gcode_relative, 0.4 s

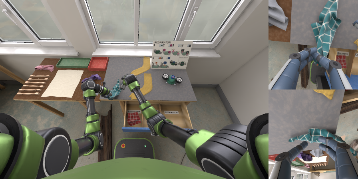R 624 119 852, 8 45 -89, -99 14 -1, 28, tips 0 -23 145, 12 22 146, -12 22 146. L 515 239 854, 21 0 -98, -1 -100 0, 0, tips 0 3 144, 12 2 146, -12 -2 147. Base. Head 0 57. Camera 104 1 1601, 54 0 -84, 0 -100 0

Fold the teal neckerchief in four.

T1 G91 G1 X9.9 Y22.0 Z-20.5 A-0.7 B0.8 C-1.2 S28.8
T2 G91 G1 X0.1 Y0.3 Z-0.1 A0.0 B0.0 C0.0 S0.4
